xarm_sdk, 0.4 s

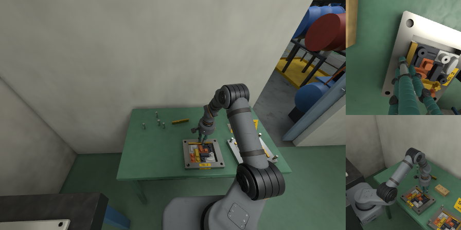R 552 -61 874, -1 1 -100, -50 -86 0, 22. Base. Camera 21 165 1696, 69 -3 -72, -4 -100 0
arm.set_servo_cartesian([551.6, -60.9, 873.6, -179.9, 0.9, -30.2])
arm.set_gripper_position(147)
base.move(0.0, 0.0, 0.0)

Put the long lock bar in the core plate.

arm.set_servo_cartesian([550.6, -60.9, 871.6, -179.9, 1.0, -30.1])
arm.set_gripper_position(70)
